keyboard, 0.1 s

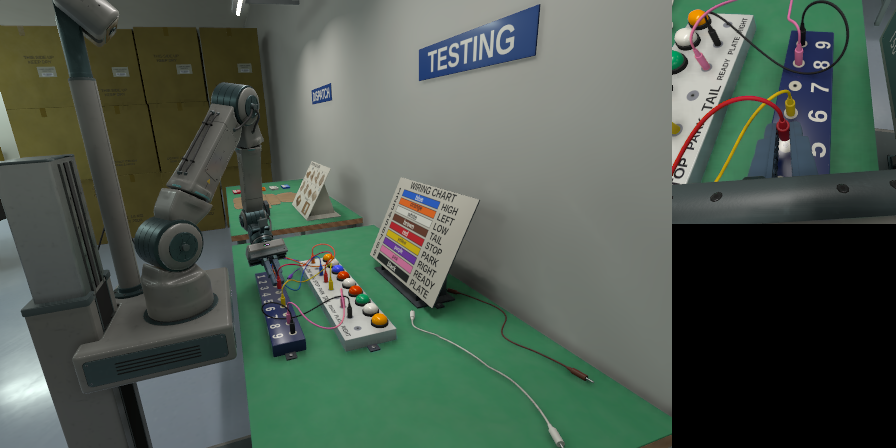R -189 428 936, 37 64 -67, -87 -1 -49, 10. Base. Camera 514, -2 28 96, 100 6 0

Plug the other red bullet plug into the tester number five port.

> x10
